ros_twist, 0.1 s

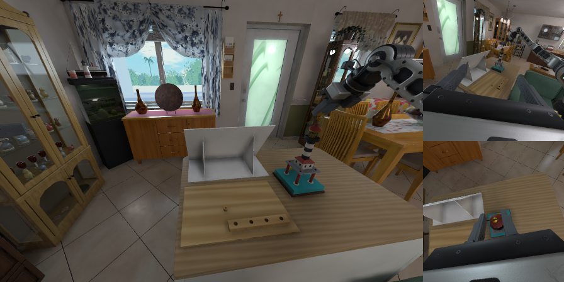R 571 -520 354, 62 -2 -79, -4 -100 0, 33. L 362 253 399, 41 -91 -7, -91 -40 -5, 110. Base. Camera 130 -17 494, 88 -16 -45, -18 -98 0

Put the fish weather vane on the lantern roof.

right_twist: {linear: {x: 0.003, y: 0.003, z: -0.015}, angular: {x: 0.00, y: 0.00, z: 0.00}}
right_gripper: {position: 0.024}
left_twist: {linear: {x: 0.000, y: 0.000, z: 0.000}, angular: {x: 0.00, y: 0.00, z: 0.00}}
left_gripper: {position: 0.110}
cmd_vel: {linear: {x: 0.000, y: 0.000}, angular: {z: 0.00}}
